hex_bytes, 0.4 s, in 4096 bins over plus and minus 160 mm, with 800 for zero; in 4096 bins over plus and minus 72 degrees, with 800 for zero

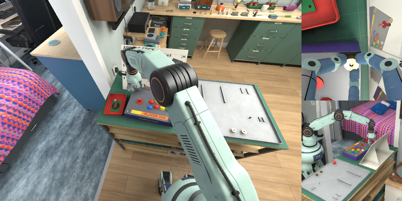R -102 600 501, 0 100 -1, 71 1 71, 18, tips 0 -18 145, 16 6 145, -11 12 145. Base. Camera 673, 0 83 56, 100 0 0

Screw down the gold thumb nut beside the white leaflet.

7F58027FD8027FD882E6F8008008007FE8107FD7F17E17FD800800800
